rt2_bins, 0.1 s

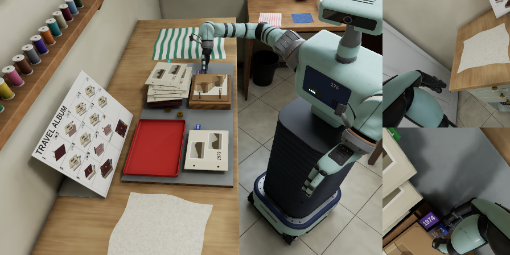R 285 -526 966, 63 76 -20, -12 -15 -98, 13, tips 12 27 105, 20 52 106, 5 52 105. L 497 259 1205, 0 0 -100, -100 0 0, 81, tips 13 10 103, 18 -89 104, 3 -90 105. Base. Camera 903 391 1798, -32 -58 -75, -82 56 -8

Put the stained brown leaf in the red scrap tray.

0 130 131 133 126 130 128 211 128 128 128 128 128 128 128 128 128 128 128 128 128 128 128 0 128 128 128 128 128 128 128 128 128 128 128 128
